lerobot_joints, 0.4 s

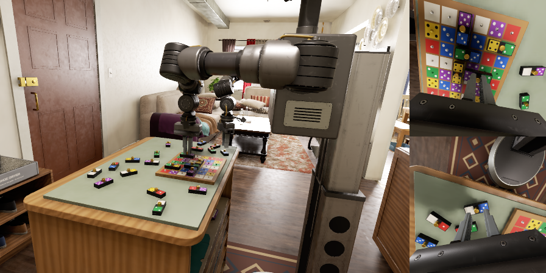R joints 92 51 -120 140 -70 -21 147, 320 -319 66, 0 0 -100, -46 89 0, 26. L joints 92 -15 -108 79 -72 5 92, 455 -88 86, 0 0 -100, 100 -5 0, 9. Torso joints 789. Base. Camera 179 870 413, 20 -95 -25, -97 -22 5
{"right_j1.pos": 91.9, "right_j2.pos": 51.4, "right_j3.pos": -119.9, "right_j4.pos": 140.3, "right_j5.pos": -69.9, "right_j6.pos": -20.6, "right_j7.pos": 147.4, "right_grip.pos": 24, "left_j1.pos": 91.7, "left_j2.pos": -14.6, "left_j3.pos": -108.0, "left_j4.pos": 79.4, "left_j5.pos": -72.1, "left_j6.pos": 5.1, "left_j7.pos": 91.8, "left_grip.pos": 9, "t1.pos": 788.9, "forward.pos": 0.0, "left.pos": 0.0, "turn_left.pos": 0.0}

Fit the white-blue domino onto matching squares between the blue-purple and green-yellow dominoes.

{"right_j1.pos": 89.7, "right_j2.pos": 51.4, "right_j3.pos": -119.9, "right_j4.pos": 138.0, "right_j5.pos": -68.8, "right_j6.pos": -21.9, "right_j7.pos": 144.8, "right_grip.pos": 24, "left_j1.pos": 89.8, "left_j2.pos": -15.0, "left_j3.pos": -109.4, "left_j4.pos": 77.3, "left_j5.pos": -71.0, "left_j6.pos": 4.2, "left_j7.pos": 90.8, "left_grip.pos": 0, "t1.pos": 788.9, "forward.pos": 0.0, "left.pos": 0.0, "turn_left.pos": 0.0}
